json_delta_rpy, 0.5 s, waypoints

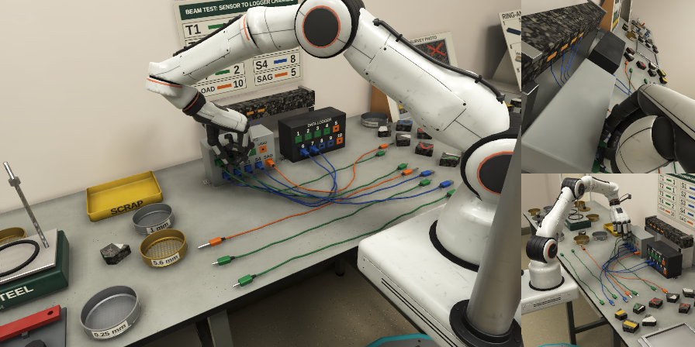R 628 269 92, 3 0 -100, -11 -99 0, 6, tips 21 55 175, 33 84 178, 8 79 177, -14 58 84, -30 58 76. Base. Camera -233 552 539, 80 -34 -49, -44 -90 -9

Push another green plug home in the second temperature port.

{"arm": {"position": {"x": 13.4, "y": 0.7, "z": 2.9}, "rotation": {"roll": -0.2, "pitch": -0.4, "yaw": 0.9}, "grip": 0.00, "thumb": {"thumb_x": 3.7, "thumb_y": 25.0, "thumb_z": -10.6}, "index": {"index_x": -1.9, "index_y": -14.8, "index_z": -5.1}, "middle": {"middle_x": -0.6, "middle_y": -13.1, "middle_z": -6.4}, "ring": {"ring_x": -0.6, "ring_y": 2.6, "ring_z": -4.7}, "little": {"little_x": -0.5, "little_y": 1.8, "little_z": -3.1}}, "base": {"forward": 0.2, "left": 0.0, "turn_left": 0.0}}
